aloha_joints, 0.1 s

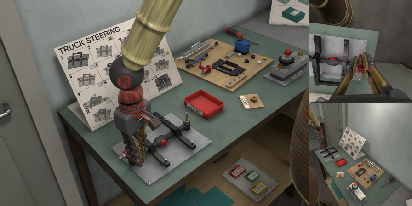R joints -54 38 32 81 1 30 39, 386 494 943, -1 0 -100, -25 97 0, 20. Torso joints 415. Base. Camera -200 773 1621, 68 -40 -61, -55 -83 -7
[-0.945, 0.660, 0.550, 1.411, 0.010, 0.519, 0.682, 0.15, 0.415, 0.000, 0.000, 0.000]

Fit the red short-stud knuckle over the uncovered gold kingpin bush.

[-0.944, 0.647, 0.549, 1.418, 0.009, 0.525, 0.681, 0.15, 0.415, 0.000, 0.000, 0.000]
